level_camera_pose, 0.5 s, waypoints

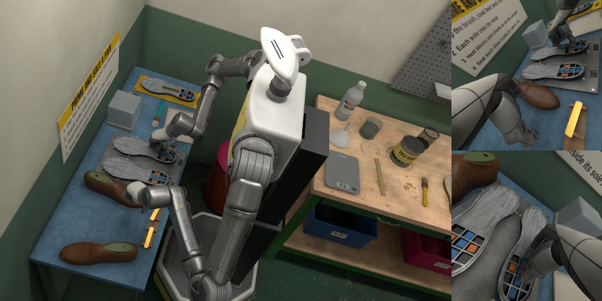R 44 1411 1084, 21 98 -4, -93 21 30, 0, tips 18 39 123, 19 62 124, 7 48 72, -11 45 64. L -17 1336 775, 1 100 0, 63 -1 -77, 45, tips 12 -9 132, 16 -93 134, 7 -47 80, -11 -43 71. Base. Camera 1439, 18 76 62, 97 -24 0
R511853521521598496407521530000t500500500i500500500m500500500r500500500 L496834444501600500563499423045t500500500i500500500m500500500r500500500 B500500500

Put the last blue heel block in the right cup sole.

R512854521500600500405500530000t500505498i500497498
